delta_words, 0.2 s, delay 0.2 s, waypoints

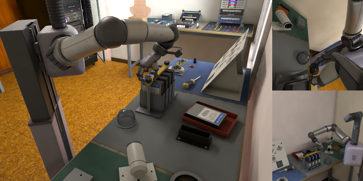R 40 375 748, 0 100 0, -96 0 -29, 39, tips 13 13 104, 20 65 105, 6 65 105, -8 34 56. Base. Camera 554, -2 50 87, 100 3 0

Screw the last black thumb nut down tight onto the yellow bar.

R right 1 close 15t500507500i500491500m500492500r500500500 B500500500
